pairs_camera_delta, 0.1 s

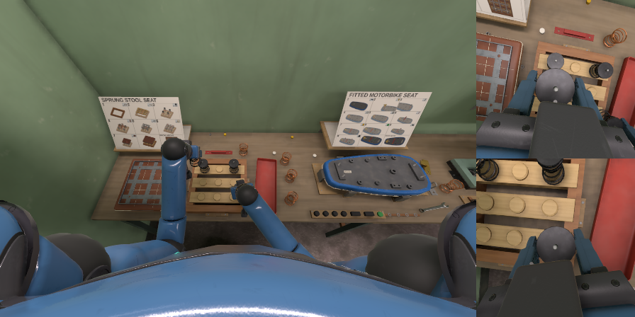R 6 141 839, -12 4 99, 97 -22 13, 54. L -199 -20 772, 0 3 100, 100 0 0, 55. Base. Head 0 58. Camera 947, 0 -53 -85

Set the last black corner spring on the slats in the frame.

R: position x=-26 y=+13 z=+13 rotation rx=-0.1 ry=-0.3 rz=+0.0 grip=-10 | L: position x=+0 y=+0 z=+0 rotation rx=+0.0 ry=+0.0 rz=+0.0 grip=-9 | base forward=+0 left=+0 turn_left=+0.0
